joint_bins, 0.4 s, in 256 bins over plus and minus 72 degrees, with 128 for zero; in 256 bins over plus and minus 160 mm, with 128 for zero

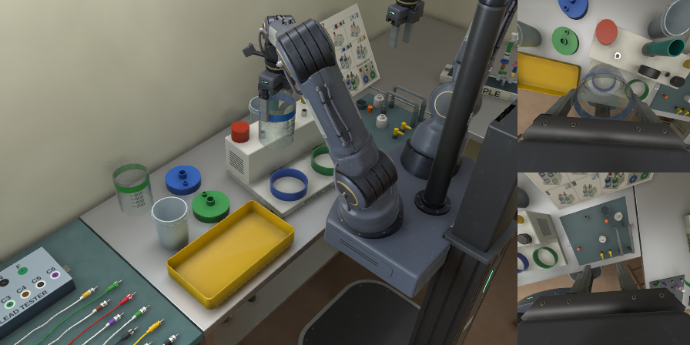R joints -3 0 -21 102 -20 73 -3, 349 -383 325, 0 0 -100, -17 -98 0, 46. L joints -7 20 20 103 -27 70 47, 406 114 299, 1 1 -100, 15 -99 0, 100. Torso joints 580. Base. Camera -383 999 1121, 52 -54 -66, -72 -70 0

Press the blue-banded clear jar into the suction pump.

128 128 128 128 128 128 128 107 129 134 127 153 117 100 123 208 128 128 128 128
